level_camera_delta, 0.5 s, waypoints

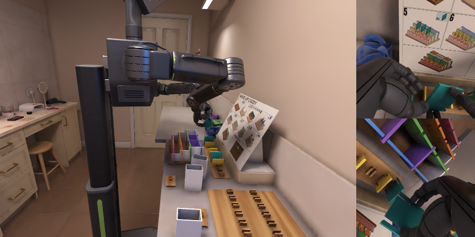R 180 319 959, 81 45 37, -58 72 39, 44, tips 10 11 105, 20 67 105, 5 69 106, -9 36 47, -18 35 43. L 188 302 1005, -4 75 -66, -83 -39 -40, 18, tips 13 -24 105, 20 -54 106, 5 -54 105, -8 -33 55, -18 -33 50. Base. Camera 497, 1 30 95, 100 -4 0

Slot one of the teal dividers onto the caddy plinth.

R500500500500500500485t505532491i499484497m499483496r500500500l500500500 L502514475500501499501t500500500i500500500m500499500r500500500l500500500 B500500500
